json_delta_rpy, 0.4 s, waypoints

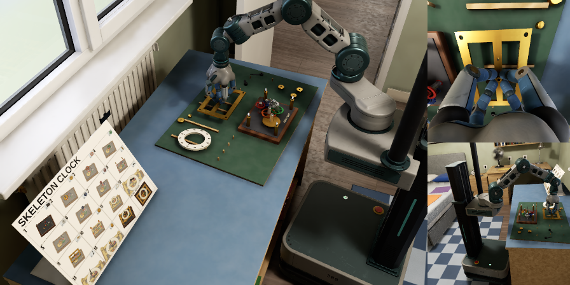R 636 54 67, 0 0 -100, 73 -69 0, 16, tips 0 -18 156, 15 0 158, 0 18 157, -16 0 157. Base. Camera -13 1253 1139, 35 -62 -70, -87 -49 0

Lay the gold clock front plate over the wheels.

{"arm": {"position": {"x": -48.1, "y": -6.0, "z": 69.4}, "rotation": {"roll": 0.1, "pitch": -0.1, "yaw": 0.5}, "grip": 0.01, "thumb": {"thumb_x": 0.0, "thumb_y": 12.5, "thumb_z": -6.4}, "index": {"index_x": -23.2, "index_y": 0.0, "index_z": -13.9}, "middle": {"middle_x": 0.0, "middle_y": -20.6, "middle_z": -11.6}, "ring": {"ring_x": 21.6, "ring_y": 0.0, "ring_z": -12.4}}}
